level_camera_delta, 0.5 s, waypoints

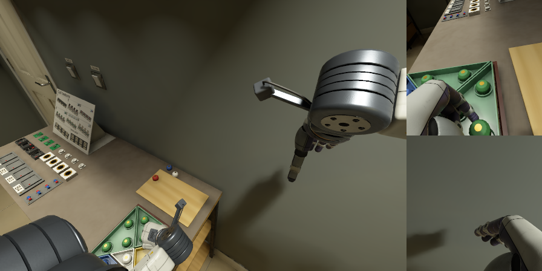R 212 283 276, 0 100 0, 59 0 81, 96, tips 15 -12 123, 21 106 124, 4 106 125, -13 107 122, -28 104 102. L -156 691 299, 8 93 37, 98 0 -22, 14, tips 15 -27 124, 15 -67 125, 7 -44 66, -10 -42 59, -21 -41 53. Base. Camera 750, 0 62 78, 100 0 0

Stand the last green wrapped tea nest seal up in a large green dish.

R500500500 L500524500500500499486t501490498i502509498m500499497r500499497l500500499 B500500500
